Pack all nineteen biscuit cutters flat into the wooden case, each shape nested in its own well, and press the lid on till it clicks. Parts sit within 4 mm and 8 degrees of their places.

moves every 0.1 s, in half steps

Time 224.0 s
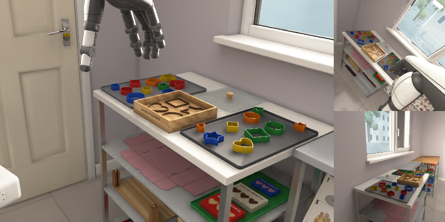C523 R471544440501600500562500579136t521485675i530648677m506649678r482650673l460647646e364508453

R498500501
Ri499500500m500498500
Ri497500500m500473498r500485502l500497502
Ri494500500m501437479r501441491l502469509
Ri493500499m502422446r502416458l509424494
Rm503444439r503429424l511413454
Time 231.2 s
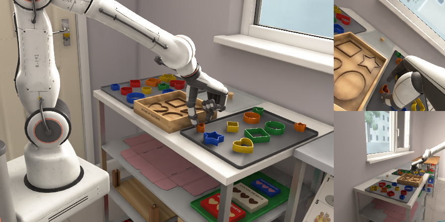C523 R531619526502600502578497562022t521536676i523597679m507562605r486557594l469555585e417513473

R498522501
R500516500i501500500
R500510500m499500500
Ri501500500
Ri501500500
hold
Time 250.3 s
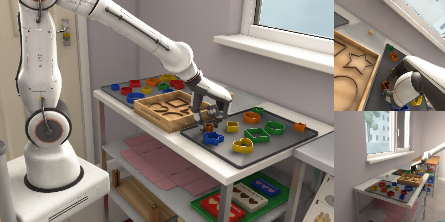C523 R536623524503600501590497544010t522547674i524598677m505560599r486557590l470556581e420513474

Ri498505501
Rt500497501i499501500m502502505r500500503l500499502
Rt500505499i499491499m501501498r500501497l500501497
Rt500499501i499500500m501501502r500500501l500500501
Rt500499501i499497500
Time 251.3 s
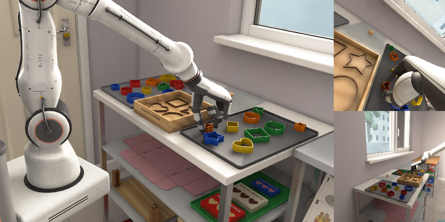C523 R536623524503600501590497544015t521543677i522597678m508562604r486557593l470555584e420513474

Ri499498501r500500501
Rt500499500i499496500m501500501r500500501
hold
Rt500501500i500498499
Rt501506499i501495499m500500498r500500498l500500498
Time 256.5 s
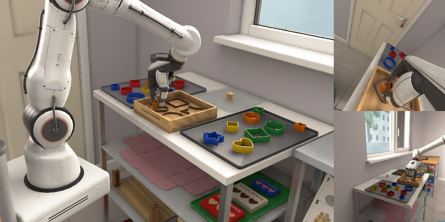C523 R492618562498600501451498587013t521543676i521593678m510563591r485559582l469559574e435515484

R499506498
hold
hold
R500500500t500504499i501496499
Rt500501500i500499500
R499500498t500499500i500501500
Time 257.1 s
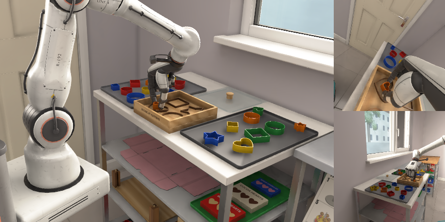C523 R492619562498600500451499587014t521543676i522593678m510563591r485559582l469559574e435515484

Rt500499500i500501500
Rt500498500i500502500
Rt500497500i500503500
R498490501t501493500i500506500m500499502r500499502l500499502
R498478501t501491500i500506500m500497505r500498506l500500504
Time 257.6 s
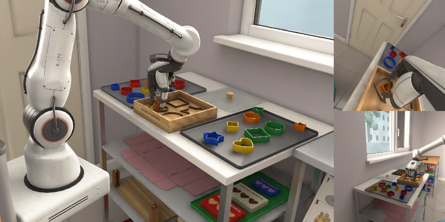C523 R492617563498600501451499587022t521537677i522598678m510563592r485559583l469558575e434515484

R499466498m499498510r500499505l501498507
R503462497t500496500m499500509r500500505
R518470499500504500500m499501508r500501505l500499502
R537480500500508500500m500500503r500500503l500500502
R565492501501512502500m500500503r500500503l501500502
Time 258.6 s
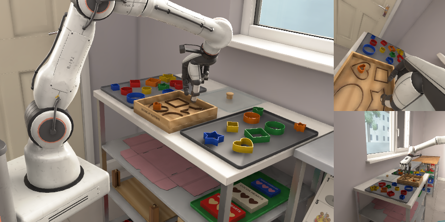C523 R525610563497600501472498596029t521532677i522602678m509562605r486557594l469555585e450520489

R604500501501522496500l501500500
R604500501501522496500
R602498504501522496500
R602498504501522496500
R604498503501522496500
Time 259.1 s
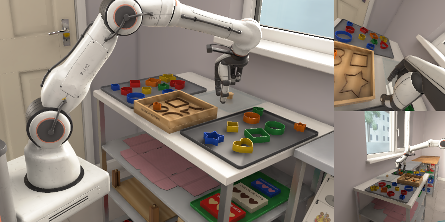C523 R554610564498600501492499600029t521532677i522602678m509562605r486557594l470556585e467530493

R604500501501520496500
R606500501503522495500
R600502504503522495500
R596508503501520496500
R587520502501518496500
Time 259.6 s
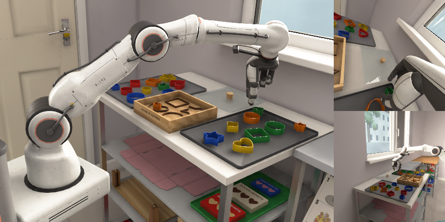C523 R582612565498600502511499599029t521532677i522602678m509562605r486557594l470556585e485548496

R566526501501514496500
R542522503503510495500
R521512503
hold
hold
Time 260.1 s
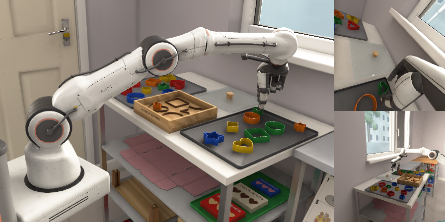C523 R590616565500600503517497599029t521532677i522602678m509562605r486557594l470556585e492558497

hold
R498498501500500500500
hold
R496502501
R494510502499498498500
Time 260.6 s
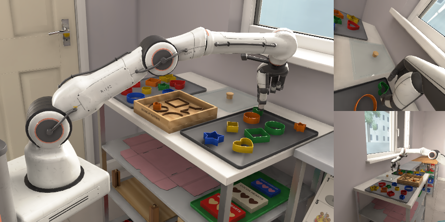C523 R590617566500600503517497599029t521532677i522602678m509562605r486557594l470556585e492558497

R494518502
R496520501
R496518501499500498500
R498512501
R498506501
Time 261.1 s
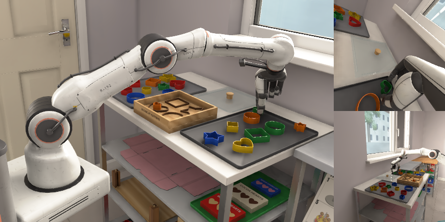C523 R590622566501600502516498599029t521532677i522602678m509562605r486557594l470556585e491557498

R498502499
hold
hold
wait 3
R496498501
hold
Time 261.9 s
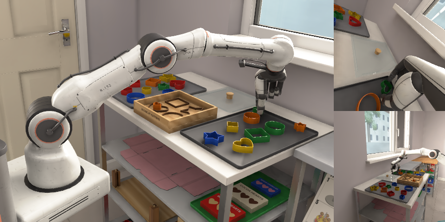C523 R589622566501600502516498599029t521532677i522602678m509562605r486557594l470556585e491557498

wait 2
Rt500505500i500496500
R498500499
Rt500505500i500496500
Rt500500499i499500500
Rt500503499i500496499m500500499r500500498l500500499
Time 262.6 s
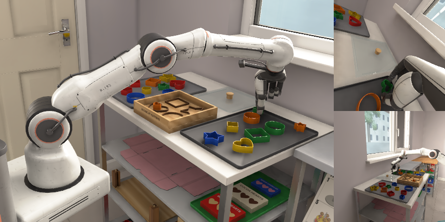C523 R589622566501600502516498599023t522536676i522599678m509562605r486557594l470556585e491557498

Rt500501500i500498500m500500501r500501500l501500500
Rt500500501m500500501l501500500
Rt500503499i500496499m500500498r500501498l500500498
Rt500505499i500494499m500499495r500500496l500500496
R498494501t500507499i500493499r500500496l501500496
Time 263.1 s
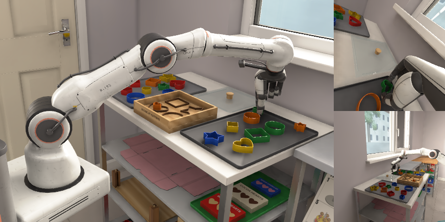C523 R589622566501600502516498599020t521537676i522596678m509561602r486557591l470556582e491556498

R498482501m500500495r500500496l501501496
R498466499m500500495r500500496l501501496
R498450499i501493499r500501496
R496442499i501494499m500500496r500501496l500501497
R487450499500508500500t501505499i501495499m500501496r500501496l500501497
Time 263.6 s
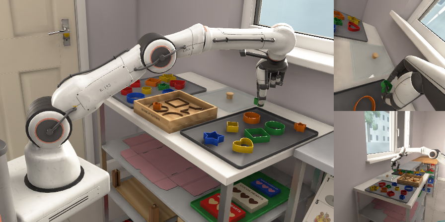C523 R589611566501600502517497598019t521538677i522596678m509561595r486558585l470557576e491556497

R477464500500518500500t501503499i500497499m500501498r499501497l500501498
R465480501500526500500t501502499i500498499m500501501r499501500l500500501
R458492499500532500500m500500503r500500503l500499503
R452498498499536498500t500506499i500494499r500500502
R443496497499544498500t500507499m500501499r500501499l501500499
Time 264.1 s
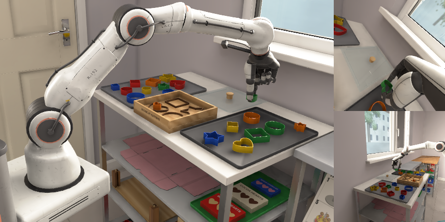C523 R579609566501600502545497589020t521538676i521596678m509562596r486558585l469557578e475537495

R435496499499548498500i501493499m500501497r500501497l501501497
R437496496499548498500m500501496r500501496
R441498497498546499500m500501497r500501497l500501498
R444496498498544499500
R448496499498540499500
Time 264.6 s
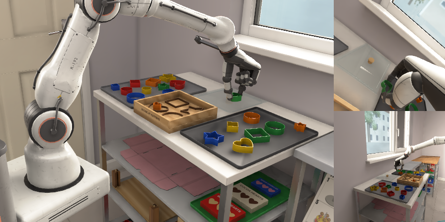C523 R563608565503600502580497560020t521538676i522596678m509564591r486560581l469558574e452521491

R450496499498538501500
R452498498498538501500
R450498499498540501500
R448498499496542501500
R448496497496544501500
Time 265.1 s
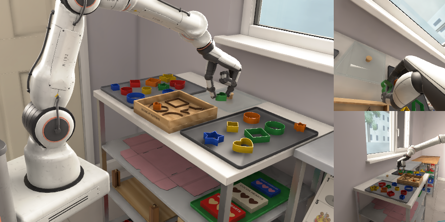C523 R550608565502600502596497526021t521538676i522596678m509564591r486560581l469559574e440517489

R446498498496546499500
R441498497496548499500
R439498498496550501500
R439496498498552501500
R441496497496552501500
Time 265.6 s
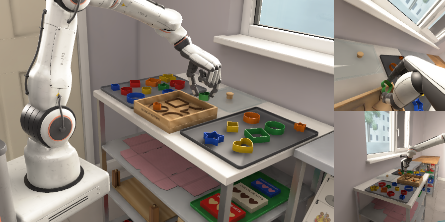C523 R535608564504600501599497484021t521538676i522596678m509564591r486560581l469559574e433515490

R439498498497552503500
R438500500497552503500
R437500498497552503500
R439500498497552503500
R441498497499550502500
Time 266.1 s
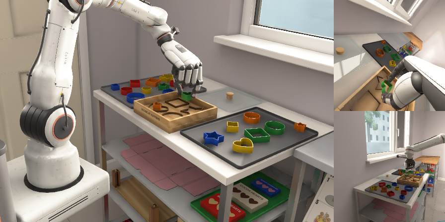C523 R517608564504600500576497435021t521538676i522596678m509564591r486560581l469559574e433517496

R439500498499550504500
R439500498497552505500
R437500498497552505500
R437500498499552504500
R441500497499550504500
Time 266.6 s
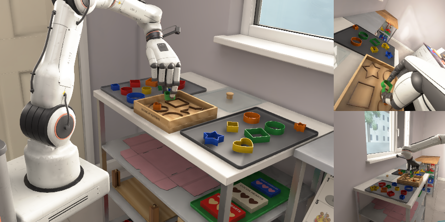C523 R500608563502600499537498407021t521538676i522596678m509564591r486560581l469559574e434519504

R446500498499546504500
R456506499499538504500
R468514498499526504500
R483514498499514502500
hold
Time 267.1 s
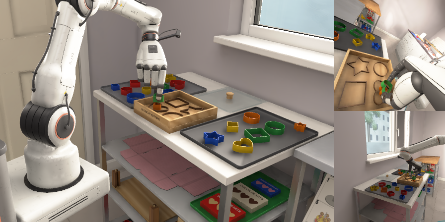C523 R491611563501600498513498401021t521538676i522596678m509564591r486560581l469559574e436521507

R498500499
hold
R499498498501500502500
hold
R499500498502502501500
R498506499502504499500
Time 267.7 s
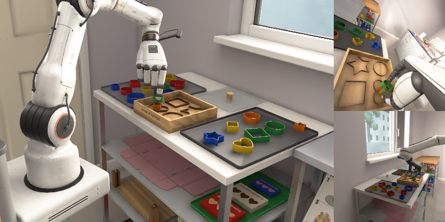C523 R491611563500600498512498401021t521538676i522596678m509564591r486560581l469559574e436521508

R498512499502506499500
R498516499
R499518498
R499520498
R498518499500502500500
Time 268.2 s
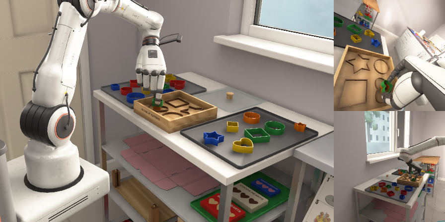C523 R490616563500600499509499400021t521538676i522596678m509564591r486560581l469559574e437522509

R498516499
R497512497500502500500
hold
hold
hold
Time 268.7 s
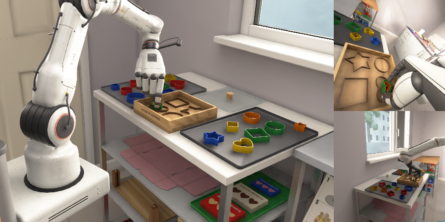C523 R490618563500600499508499400021t521538676i522596678m509564591r486560581l469559574e437523510

hold
R501498498
R503498497
hold
hold
R499500498t501505499i500494499m500500499l500500499
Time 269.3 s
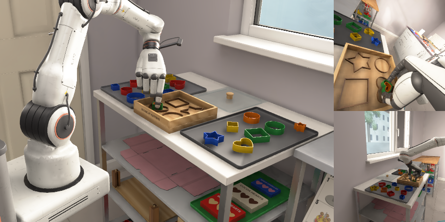C523 R491618563500600499508499400021t521538676i522596678m509564591r486560581l469559574e437523510

R499502498t501502500i500497500
Rt500499500i500501500m500500501l500500501
Rm500500501l500500501
Rt500498500i501502500
R499496498t500498500i500502500
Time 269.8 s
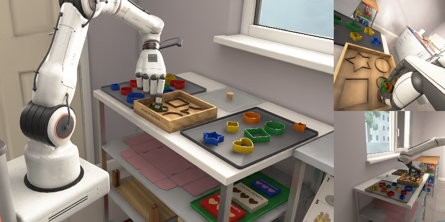C523 R490619563500600499508499400024t521536677i522598678m509564591r486560581l468558574e437523510

R499488498t500496500i500504500
R499478498t500494500i500505500m500499506r500500504l501500502
R499466498i500504500m500500508r500499506l502496505
R500462500m500500509r500499505l501498504
R502472506500492500500m499499507r500496506
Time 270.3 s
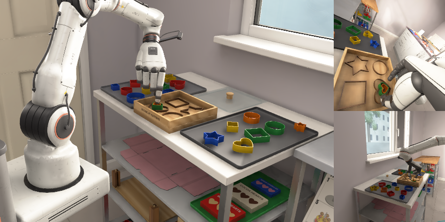C523 R491611563500600499509499400032t521530676i522603678m509563600r486559587l469556578e436522508

R504484515500482500500m499499506r500497505l500500502
R508494529500470500500m500500503r500499506l501500502
R510498539500458500500m500500502r500500503l501500502
R512498544502452499500r500501502l501500502
R512498546502450499500l500500502
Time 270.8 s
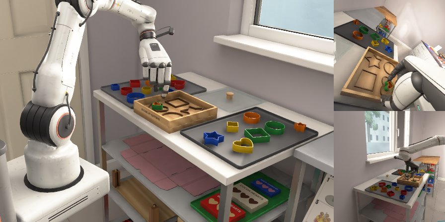C523 R493610573500600499543499410032t521530676i522604678m509562605r486557593l470556581e434522510

R512498546502450499500l500500503
R513500548501450498500
R513498548503448497500l500500502
R510498547504450499500
R512498546504450499500
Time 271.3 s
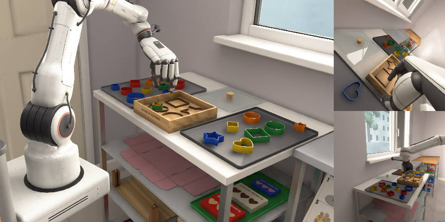C523 R497610587500600499580499440032t521530676i522604678m509562605r486557593l469556584e432522510

R513498548504450499500
R512498546504450499500
R512498546504448499500
R512498546504450499500
R512498546504450499500
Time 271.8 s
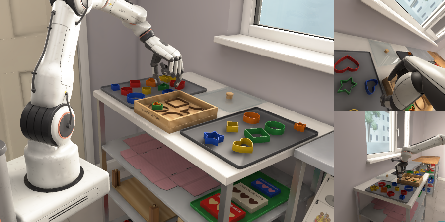C523 R500611601501600499599499484032t521530676i522604678m509562605r486557593l469556584e431521508

R511506543504452499500
R510516539504458499500
R508520529504468499500
R505518517504478499500
R502512508
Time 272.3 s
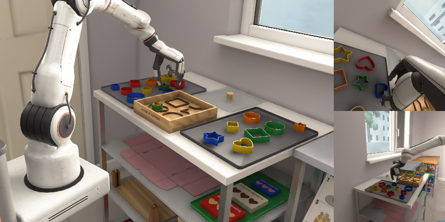C523 R503615610501600499599499515032t521530676i522604678m509562605r486557593l469556584e432521508

hold
hold
R501498496502500499500
hold
Rt500497500i499503500
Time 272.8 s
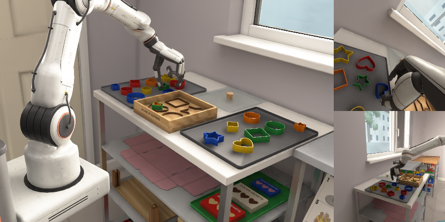C523 R503616610502600501599498515032t521530676i522604678m509562605r486557593l469556584e432521508

R497502497t500494500i499505500
R495508497
R495512497502498499500i500503500
R497514495
R497516495
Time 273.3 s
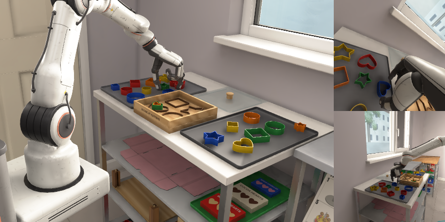C523 R502618609502600501599498516040t521524676i521609678m509562605r486557593l469556584e432521508

R499518496
R499518498
R499512498
R499504498
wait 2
Rt500506500i500494500
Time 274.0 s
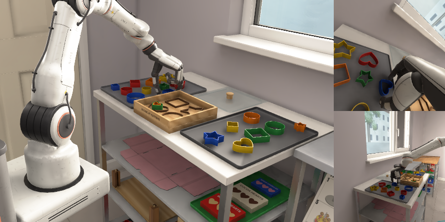C523 R502622609502600501599498516040t521524677i521609678m509562605r486557593l469556584e432521509

R499500498
Rt500506500i500494500
Rl501500500
Rt500507499i500493499m500500496r500501497l501500497
Rt501508499i501492499r500500496l501501496
